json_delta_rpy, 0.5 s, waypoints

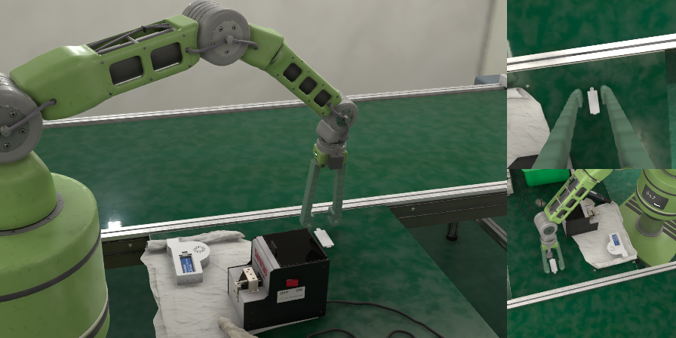R 792 -153 47, 7 12 -99, 84 -55 -1, 50. Camera -367 -960 914, 66 59 -46, 67 -74 1

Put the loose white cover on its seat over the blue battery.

{"arm": {"position": {"x": 1.9, "y": 0.5, "z": -27.4}, "rotation": {"roll": 0.0, "pitch": -0.1, "yaw": 0.0}, "grip": 0.27}}
